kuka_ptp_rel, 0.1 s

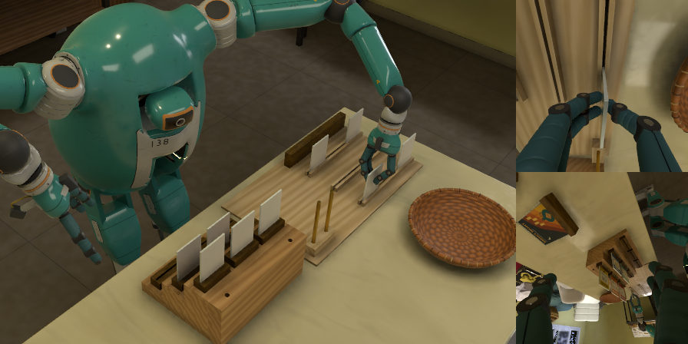R joints 71 119 -56 111 136 -69 -144, 379 -391 1094, 22 42 -88, -89 45 -1, 126, tips 0 -75 146, 12 74 147, -12 74 147. L joints 86 82 -99 84 -64 56 15, 478 419 832, 2 -19 -98, 100 10 0, 1, tips 0 11 146, 12 -8 148, -12 -8 147. Torso joints 467. Base. Camera 1231 -852 2025, -52 56 -64, 70 71 5

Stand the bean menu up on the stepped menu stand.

L: PTP_REL {A1 0.23, A2 0.21, A3 0.07, A4 0.19, A5 -0.04, A6 0.26, A7 0.11}
L: GRIP(0.0)
L: SET_thumb({thumb_x 0.0, thumb_y -8.9, thumb_z -5.8})
L: SET_index({index_x 0.0, index_y 7.1, index_z -4.0})
L: SET_middle({middle_x 0.0, middle_y 7.2, middle_z -3.8})
